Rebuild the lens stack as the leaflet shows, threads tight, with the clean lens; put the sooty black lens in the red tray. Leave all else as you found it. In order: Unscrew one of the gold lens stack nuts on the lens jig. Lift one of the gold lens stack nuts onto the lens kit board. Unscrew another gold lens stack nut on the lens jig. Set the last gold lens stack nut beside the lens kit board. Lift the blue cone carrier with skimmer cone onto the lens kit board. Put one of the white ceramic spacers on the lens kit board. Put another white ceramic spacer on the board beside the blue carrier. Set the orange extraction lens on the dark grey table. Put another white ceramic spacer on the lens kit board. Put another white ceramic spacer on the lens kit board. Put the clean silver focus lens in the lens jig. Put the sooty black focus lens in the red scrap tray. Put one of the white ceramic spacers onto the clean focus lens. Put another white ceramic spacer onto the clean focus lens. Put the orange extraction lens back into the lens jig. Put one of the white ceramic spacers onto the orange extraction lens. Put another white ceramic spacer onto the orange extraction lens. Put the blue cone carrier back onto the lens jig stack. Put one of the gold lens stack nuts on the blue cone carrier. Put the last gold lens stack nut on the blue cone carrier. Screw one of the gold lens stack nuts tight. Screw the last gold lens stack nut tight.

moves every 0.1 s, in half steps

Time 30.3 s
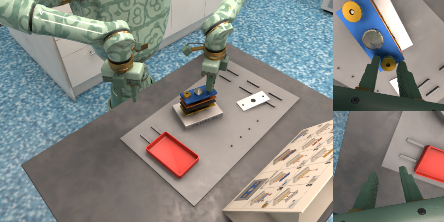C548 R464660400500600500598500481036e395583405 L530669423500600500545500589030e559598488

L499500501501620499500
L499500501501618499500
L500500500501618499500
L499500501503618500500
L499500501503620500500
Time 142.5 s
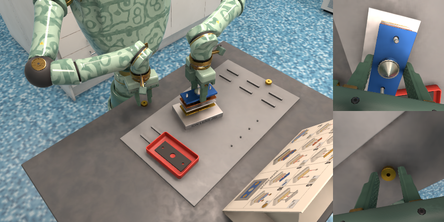C548 R472697430500600500407500463032e404635406 L520674418500600498541498409050e553615483

R500510500
hold
hold
R499500501500500500487 L500502500500500500510
hold
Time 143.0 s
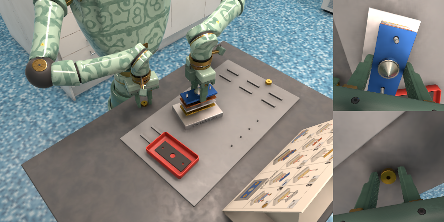C548 R472698430500600500407500463032e404636406 L520674418500600498541498409050e553615483

hold
hold
R500494500 L499496501
R500476500500500500495 L499482501
R503456500500496500500 L499466501
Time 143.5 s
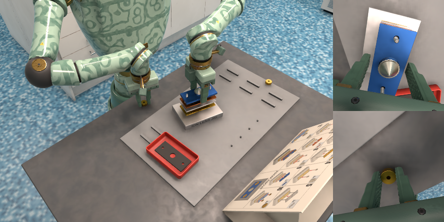C548 R472696430500600500407500463024e404634406 L520673418501600498541498409060e553615483

R511452497500484500500 L500454503
R518458493500470500500 L504450504500498500500
R525462491500464500500 L526458514500486500500
R530462487500462500500 L548470525500472500500
R532464487500460500500 L566490536501464501500
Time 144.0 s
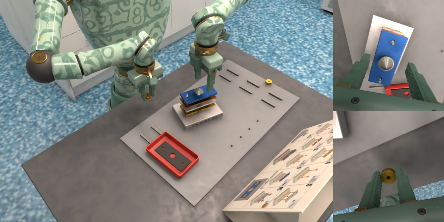C548 R477685428500600500420500440024e409628404 L525662421501600498551498414060e558607487

R532466487500462500500 L571506539501462501475
R532466487499462499500e527494501 L573516540500462500500
R532466487499460499500 L573520540500462500500
R532466487500460500500 L573522540501462501500
R534466485500462500500 L571524539501462501500
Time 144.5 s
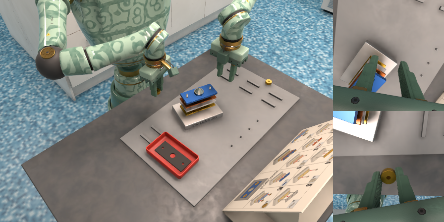C548 R486676424499600500447500415024e417625404 L545666431500600499578499438035e570608500

R534468485499462499500 L573526537500462500500
R534468485499462499500 L571526539500462500500
R532468487500462500500 L568528539500462500500
R534468485500462500500 L570530537500462500500
R534470485499462499500 L571530539500462500500
